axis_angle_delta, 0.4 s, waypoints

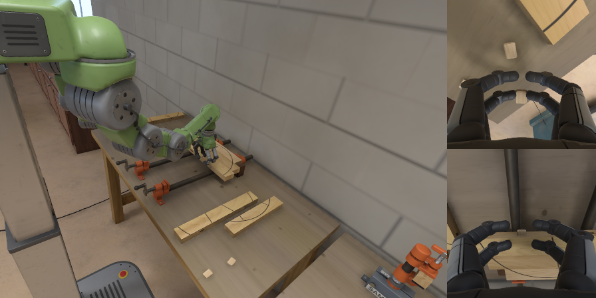R 570 54 116, 0 0 -100, -1 100 0, 32, tips 18 -24 131, 18 24 131, -18 24 130, -18 -24 131. L 317 612 45, 0 0 -100, -72 -69 0, 9, tips 18 13 131, 18 -12 130, -18 -16 132, -18 16 132. Base. Camera -58 -734 807, 59 62 -52, 77 -62 13

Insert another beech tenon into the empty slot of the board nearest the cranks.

right position: 0.0 0.0 0.0; gripper: 3.2; thumb: 0.0 0.0 0.0; index: 0.0 0.0 0.0; middle: 0.0 0.0 0.0; ring: 0.0 0.0 0.0
left position: 4.6 -8.3 0.5; rotation: 0.00 0.00 -1.00 28.2; gripper: 0.0; thumb: 0.0 -0.7 0.0; index: 0.0 0.7 0.0; middle: 0.0 0.0 -0.1; ring: 0.0 0.0 -0.1
base: 0.0 0.0 0.0
